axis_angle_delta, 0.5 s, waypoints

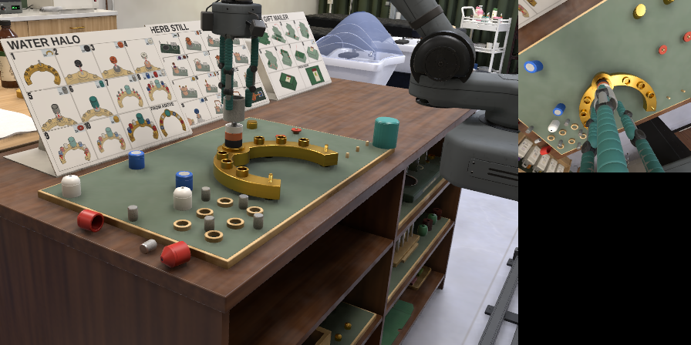R 602 153 157, 0 1 -100, 29 -96 -1, 45. Base. Camera -81 1084 426, 51 -78 -35, -83 -56 4

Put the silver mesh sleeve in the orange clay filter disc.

position: 0.0 -0.1 -2.0; rotation: -0.40 -0.79 0.46 0.1; gripper: 4.1
base: 0.0 0.0 0.0
